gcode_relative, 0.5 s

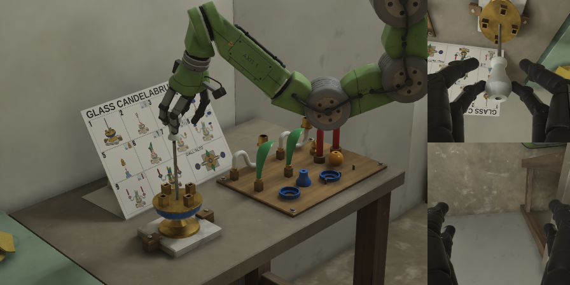R 390 -424 975, 0 0 -100, 6 100 0, 126, tips 18 -74 147, 18 74 147, -18 74 147, -18 -74 147. L 456 473 1091, 35 5 -93, -16 99 0, 52, tips 18 34 147, 18 -34 146, -18 -24 149, -18 24 149. Base. Camera -709 1431 1692, 68 -62 -40, -68 -73 -3

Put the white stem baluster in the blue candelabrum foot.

T2 G91 G1 X0.4 Y0.3 Z-9.2 A0.0 B0.0 C0.0 S51.6
